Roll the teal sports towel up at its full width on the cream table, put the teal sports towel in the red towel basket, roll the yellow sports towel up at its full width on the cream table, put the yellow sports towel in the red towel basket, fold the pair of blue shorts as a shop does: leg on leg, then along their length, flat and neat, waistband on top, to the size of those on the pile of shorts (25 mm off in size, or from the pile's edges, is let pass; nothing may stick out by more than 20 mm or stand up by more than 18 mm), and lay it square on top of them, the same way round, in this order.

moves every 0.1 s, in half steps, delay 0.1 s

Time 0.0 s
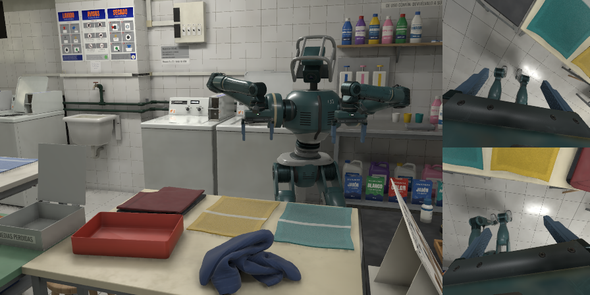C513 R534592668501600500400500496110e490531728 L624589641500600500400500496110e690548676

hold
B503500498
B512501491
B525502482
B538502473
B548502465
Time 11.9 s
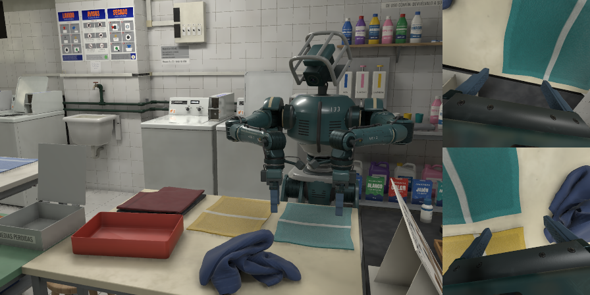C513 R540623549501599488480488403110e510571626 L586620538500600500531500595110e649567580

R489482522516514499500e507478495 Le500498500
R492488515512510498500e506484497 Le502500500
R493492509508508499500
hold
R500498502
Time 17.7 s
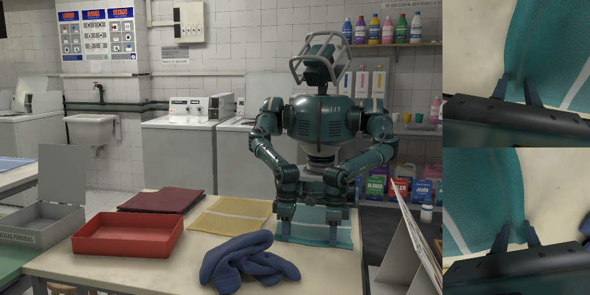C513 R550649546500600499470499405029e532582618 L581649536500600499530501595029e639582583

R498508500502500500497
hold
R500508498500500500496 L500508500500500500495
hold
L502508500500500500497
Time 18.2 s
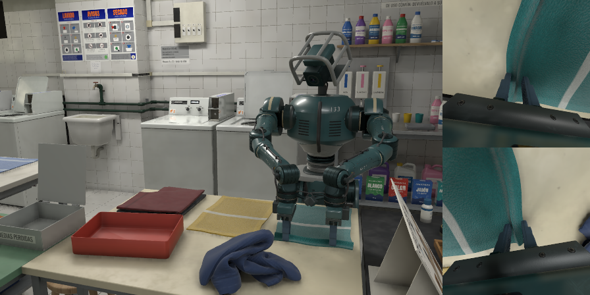C513 R550649546500600500470500405022e532582618 L581649536500600500530500595023e638583583

hold
R498508500500500500495 L500508500500500500496
hold
R498508500500500500497
hold
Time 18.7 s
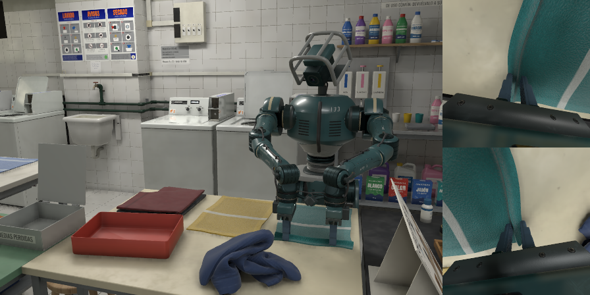C513 R550649546500600499470499405015e532582618 L581649536500600500530501595017e639583583

R498510500500502500496 L502508498500500498494
hold
R498508500
hold
R498508500502500502496 L500508500502500500496
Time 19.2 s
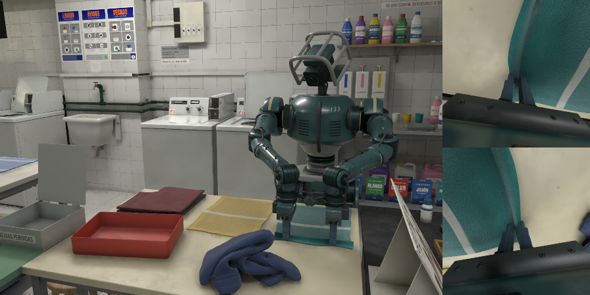C513 R550649546500600499470499405012e531582618 L581649536500600499530501595012e639582583

hold
R500508498
hold
hold
hold
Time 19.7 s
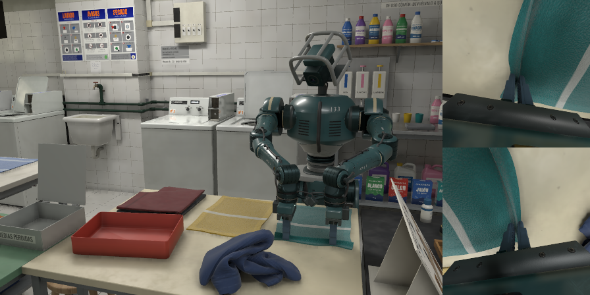C513 R550649546499600500470500405008e533582618 L581649536500600500530500595008e638583583

hold
hold
L500510500
hold
L500508500
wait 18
L500510500
hold
L500508500
hold
hold
hold
hold
hold
hold
hold
hold
hold
hold
hold
L500510500
hold
L500508500
hold
hold
hold
hold
hold
hold
hold
hold
hold
hold
hold
hold
R498504500496500501500 L502504500498500500500
R498500500494500501500 L502500500494502501500
R498494500494500501500 L502496500492502503500
R498490500492500501495 L500490500492500503500
R500486502485500505500 L502486502485500505495
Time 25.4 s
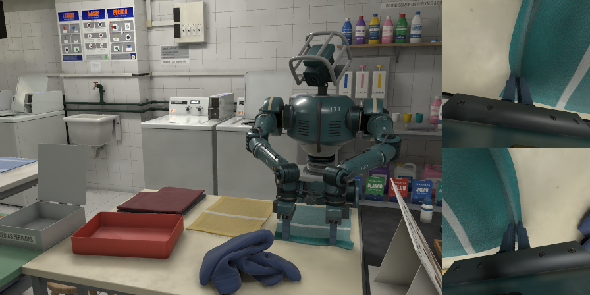C513 R550649546499600497470497405007e529582619 L581648536499600497531504595007e642582582

R499484506477500508500 L501482506477500506500
R502482510473500511500 L503480508473500509500
R502482512473500509500 L503480508473500509500
R502486512475500508500 L504486510475500508500
R502492512477500508500 L504492512477500508500
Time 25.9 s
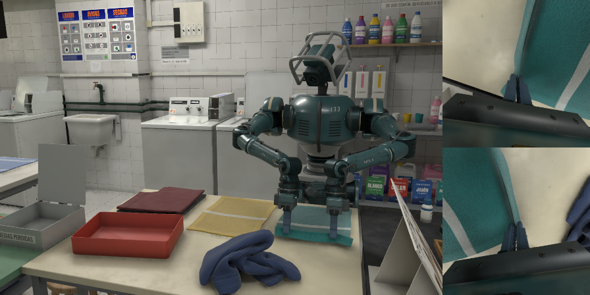C513 R550644547493597477471476407004e515579624 L582644537493597478530523593004e654580580

R504496512477500508500 L506496511477500506500
R504496512477500508500 L504494512477500506500
R502494512477500508500 L504492512477500508500
R502494512479500508500e484492511 L504494512479500508500e526492500
R503496506487500506500 L501498508487500504500e512494500
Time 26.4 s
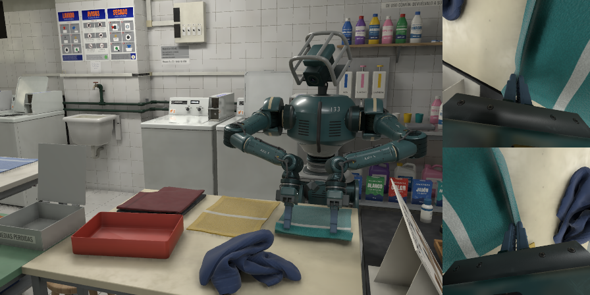C513 R551642551487589455473454416004e506578629 L583641541486589456527546585004e664579580

R500498502 L500498502494500501500
hold
hold
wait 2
R498506500488500504500 L500504502488500504500
R498508502477500508500 L503506504477500506500
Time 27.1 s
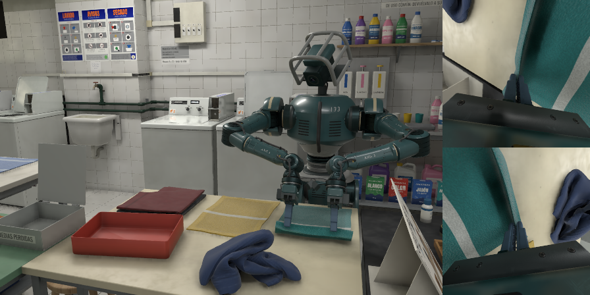C513 R552642551485587452474450417004e506577629 L583641541485587453526550583004e664579580

R499510506473502511500 L503508506471500509500
R501508504473502511500 L503506504471500509500
R500510502477500510500 L502510502475500506500
R498510500479500508500 L502510500479500506500
R498512500481500507500 L500512500481500505500
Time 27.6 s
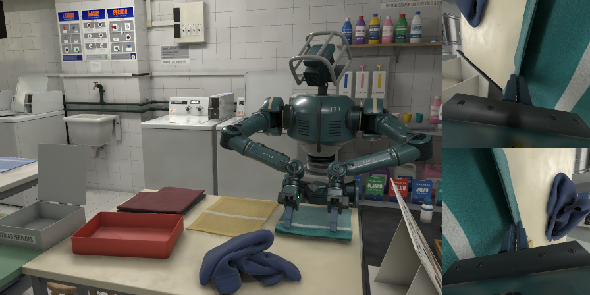C513 R552644552479573435478432430004e504581631 L583643542479573435522568570004e668583581

R500512500483500507510 L500510500483500505510
R500504498488500504506 L500504500488500504506
R498496498494500501515 L500496498494500503510
R500492498 L499492496
R500492498500500500512 L499492496500500500514
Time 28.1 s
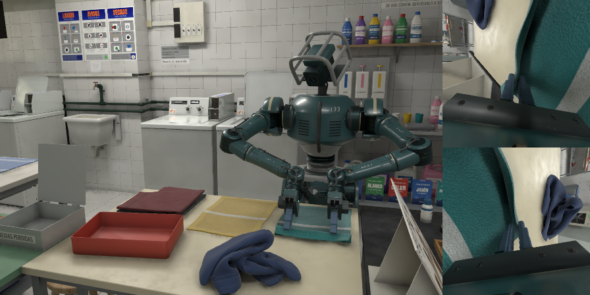C513 R552645552477564427480423439016e504584632 L583644542476564427519577561014e668586582

R500494498 L499492496
R500494498 L500494498
R503496506502500500500 L501496508502500498500
R505498517 L505496517
R508498523504500499500 L508498523504500499500
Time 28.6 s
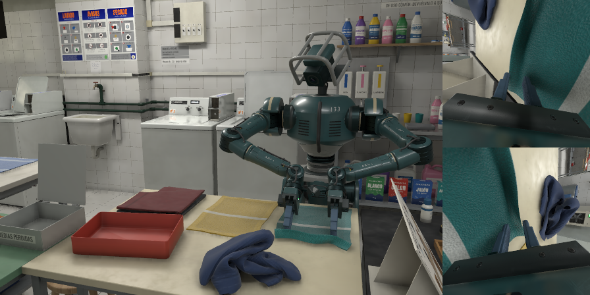C513 R552643552477564427480424439028e504583632 L583643542477564427520577561028e668585581

R508500523504500499503 L508500523504500499503
R508500521504500499500e498492500 L506500523504500499500e504494499
R508500523504500499506 L506500523504500499506e504494499
R507494519510500496500 L505494519510500496500e504486497
R507492515515500493505 L505494515517500495505
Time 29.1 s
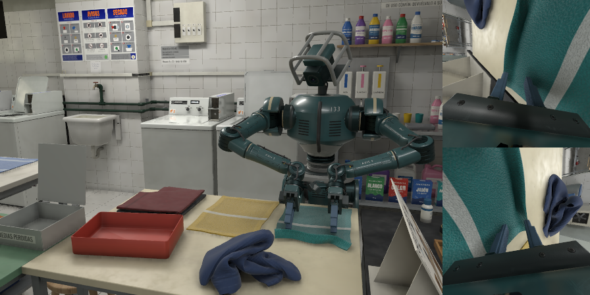C513 R554643559478567430480426436035e502582632 L585642549477567429521574564035e670584581

R504488512519500493500 L504488512519500495500
R504490513521500492505 L504490512519500493505
R504488512521500492500 L504490512519500493500
R504490510521502492506 L502490512521500494506
R503492504523502492500 L503492504525500492500
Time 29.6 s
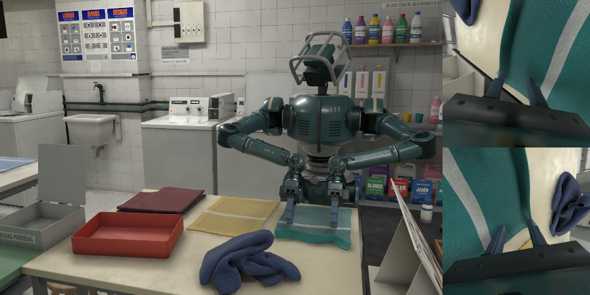C513 R555641562482579441476438425045e502578632 L586640552481578441524562574045e670580581

R502494498527500491507 L499494496527500491506
R499494494529500491500 L497494494529500491500
R499494494529500489506 L497496494529500491506
R499494496527500489500 L499494494529500491500
R499492494527500489506 L499494494529498491506
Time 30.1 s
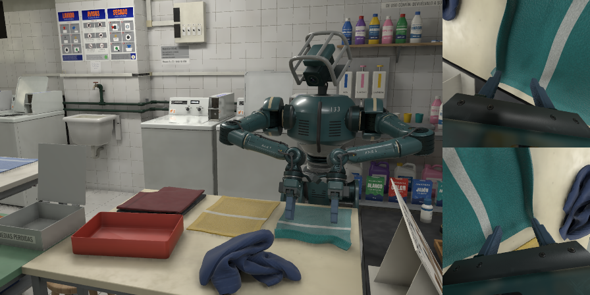C513 R555639561487592462472460413064e504576630 L586638551488591461528541587064e667577580

R499492494529500489500e518490487 L497494494527500491500
R499492494527500489500 L497494494525500492500
R500496498517500495500 L500494498517500495500
hold
R500500500
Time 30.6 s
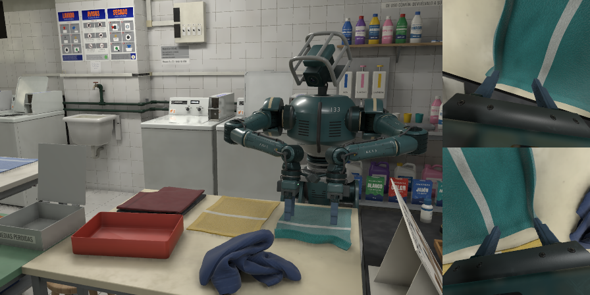C513 R554637560495598483470483406070e508574627 L586636550494598483530518594070e662576579

L500502500
hold
hold
R496504487504500497495 L495504483504500499496
R491506473508500497490 L490506467508500497491
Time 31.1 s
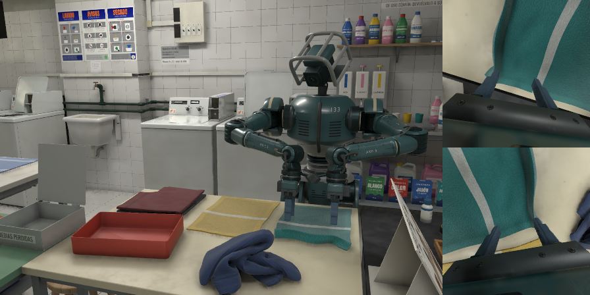C513 R554637560494599484470483406070e508574627 L586637550494598483530518594070e662576579

R488508465508500497500 L487508460510500496500e460496501
R488508463508500497494 L487508460510500496496
R488506465508500497500 L487506458508498497500
R490508467508500497500 L488510462508498497500
R492512475508500497500 L491512473508500497500
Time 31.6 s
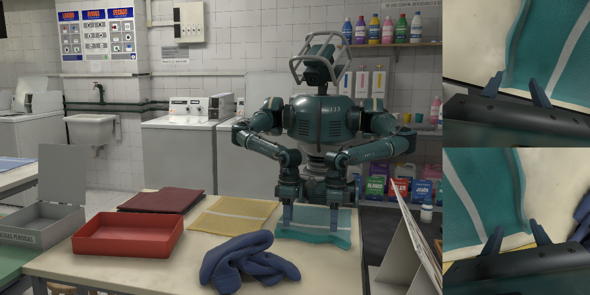C513 R552639552497600491470491405056e516576623 L583638541497600491530509595057e651576580

R495516485510500496496 L495516485510500498496
R496516490510500498500 L498518490510500498500
R496518490508500499500 L499518492508500497500
R497518494 L497516494
R500516498 L498516498
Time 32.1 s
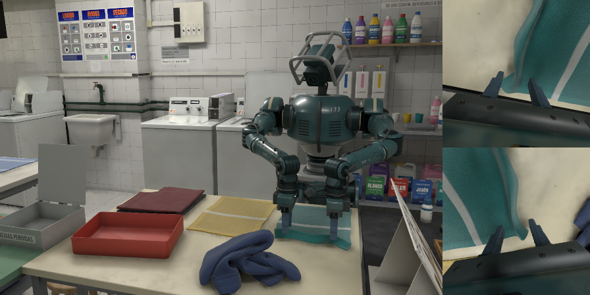C513 R550644547500600500469500405052e527579619 L581643536500600500530500595053e640579582

R500514500 L500516500500500500500
R500516500 L500516500
R498516500 L500516500
R500514500 L500514500
R500508500 L500508500
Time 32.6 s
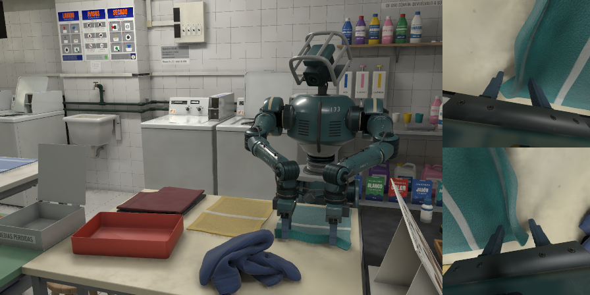C513 R550648547500600500470500405052e528581619 L581647536500600500530500595053e639582583

R500504500
hold
R500500500500500500487 L500500500500500500487
hold
hold
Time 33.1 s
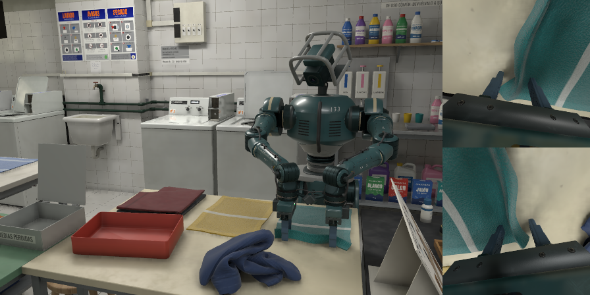C513 R550649547500600500469500405049e528582619 L581648536500600500530500595050e639582583

hold
R500500500500500500487 L500500500500500500487
hold
hold
hold
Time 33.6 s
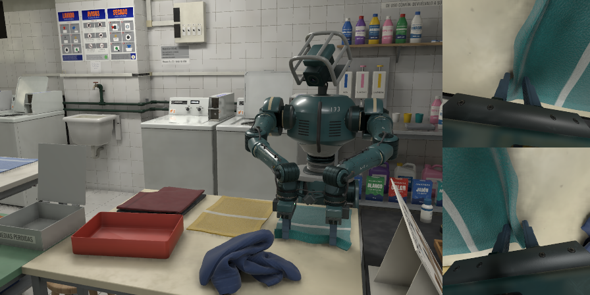C513 R550648547500600500470500405026e528582619 L581648536500600500530500595027e639582583

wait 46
R500500500500500500487 L500500500500500500490
L500500500500500500490
L500500500500500500490
hold
hold
